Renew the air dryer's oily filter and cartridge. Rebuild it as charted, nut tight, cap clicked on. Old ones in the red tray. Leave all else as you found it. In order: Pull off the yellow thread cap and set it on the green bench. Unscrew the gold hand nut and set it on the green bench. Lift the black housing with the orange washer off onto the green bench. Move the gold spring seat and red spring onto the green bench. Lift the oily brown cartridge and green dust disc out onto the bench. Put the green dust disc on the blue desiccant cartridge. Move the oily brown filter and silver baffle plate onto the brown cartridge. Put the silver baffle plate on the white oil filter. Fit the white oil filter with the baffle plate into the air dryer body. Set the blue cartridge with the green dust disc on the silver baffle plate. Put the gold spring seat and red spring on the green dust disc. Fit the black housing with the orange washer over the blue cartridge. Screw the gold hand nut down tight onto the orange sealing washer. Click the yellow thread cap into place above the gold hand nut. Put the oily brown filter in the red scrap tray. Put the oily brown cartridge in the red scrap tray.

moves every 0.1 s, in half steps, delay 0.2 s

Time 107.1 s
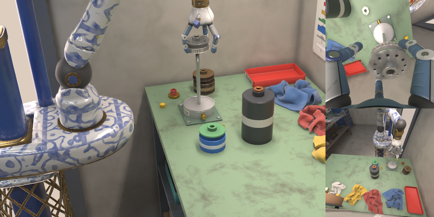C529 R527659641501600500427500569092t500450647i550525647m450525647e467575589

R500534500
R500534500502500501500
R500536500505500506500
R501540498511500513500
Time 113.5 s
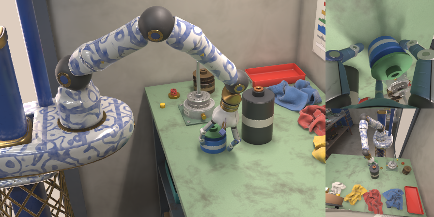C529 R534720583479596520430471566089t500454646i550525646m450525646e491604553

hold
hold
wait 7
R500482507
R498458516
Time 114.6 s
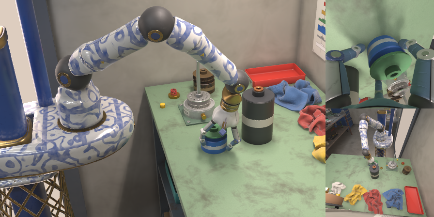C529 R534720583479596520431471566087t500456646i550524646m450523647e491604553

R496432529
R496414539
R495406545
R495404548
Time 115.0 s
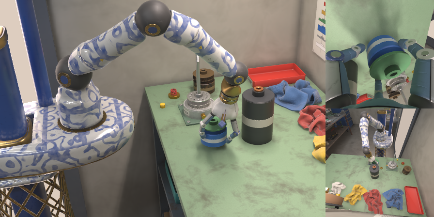C529 R534712587479596519430472566086t500456646i550523646m450522647e488598555

R495404548
R495404548
R494404550
R494406550
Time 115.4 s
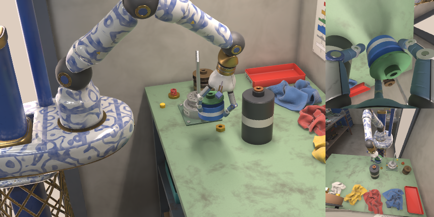C529 R533692597480596519430472566086t500456646i550523646m450522647e481588561

R493406551
R492408553
R491410557
R490414562
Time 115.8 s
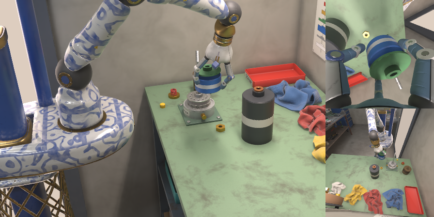C529 R532674606480596519430472566086t500456646i550523646m450522647e474581567

R489426571
R487440577
R486466581
R486488581
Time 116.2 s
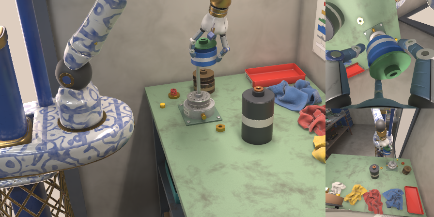C529 R530655619480596519430472566086t500456646i550523646m450522647e471578573

R488506568
R493512551503500500500
R496508526
hold
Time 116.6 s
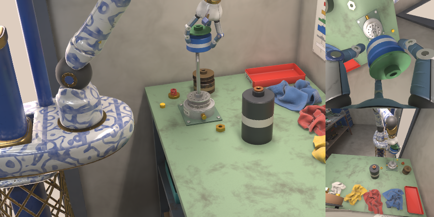C529 R527650638479596519430472566086t500456646i550523646m450522647e473579580

hold
hold
R500498500
hold
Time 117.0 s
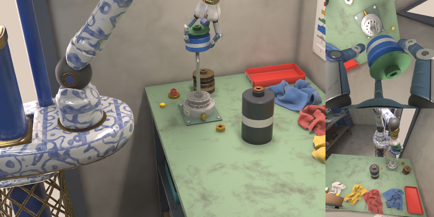C529 R527651641480596520430472566086t500456646i550523646m450522647e474579581

R499500502
R495506504
R495514504
R497520500
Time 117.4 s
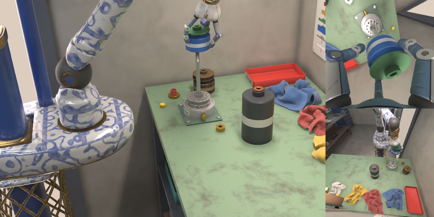C529 R527651642480596520430472566086t500456646i550523646m450522647e474580581

R500532500
R500544500
R500550500
R500554500
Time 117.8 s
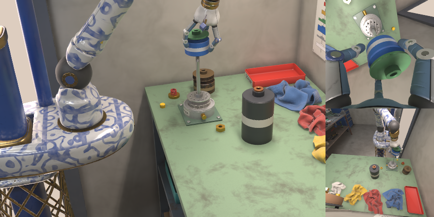C529 R526656642479596520430472566086t500456646i550523646m450522647e475580581

R501554498
R501554498
R500562500503500502500
R500574500507500507500
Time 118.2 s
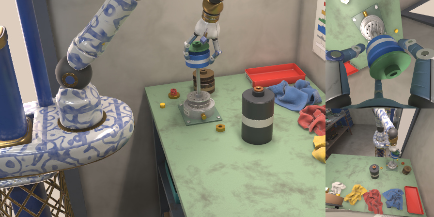C529 R526668642479596520430471566086t500456646i550522646m450522647e478583581

R501582498507500507500
R501582498506500505500
R500570500
R501554498i486496499m513496499
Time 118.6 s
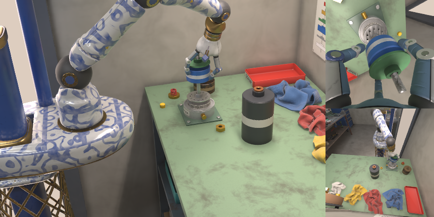C529 R526684642475594523432466565086t500456646i550522646m450522647e485589580

R501532498t500498501i489497500m511498500
R500512500t500489501i498502501m502503501
R500502500t500480501i506508501m494510501
Rt500480500i509509500m492512500
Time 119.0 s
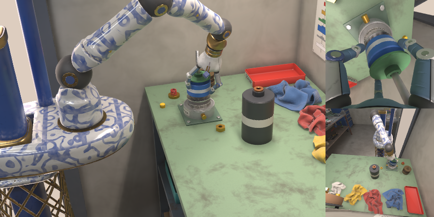C529 R526697642474594524432465564086t500456646i550522646m450521647e490595580

R498500499i509510499m491510499
Ri504506499m495505499
R500500500
Ri499501500
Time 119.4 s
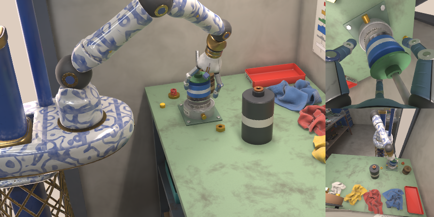C529 R526697642475594524432465564111t500436647i556529647m445531648e491595580

Rm501500500
R500480500
R500448500
R498422506498500499500
